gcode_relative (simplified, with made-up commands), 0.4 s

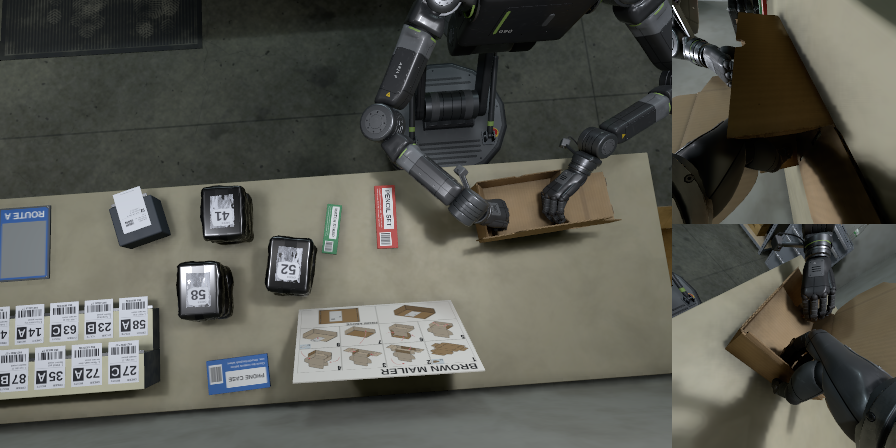R 532 -102 38, 14 -3 -99, -13 99 -4, 27, tips 16 28 123, 21 69 125, 4 70 125, -12 70 122, -27 68 109. L 541 104 25, 79 12 -60, -22 97 -10, 0, tips 15 -41 123, 22 -54 125, 5 -52 124, -12 -51 121, -27 -53 109. Base. Camera 722 -518 1339, -15 1 -99, 7 100 0

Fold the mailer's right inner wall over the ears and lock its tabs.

T1 G91 G1 X3.0 Y-1.4 Z-5.2 A0.1 B-3.9 C0.8 S9.5
T1 M100 (thumb) -0.2 3.3 -0.4
T1 M100 (index) 0.4 -1.4 0.2
T1 M100 (middle) 0.0 -1.0 0.0
T1 M100 (ring) 0.0 -2.0 -0.1
T2 G91 G1 X-0.2 Y0.3 Z0.1
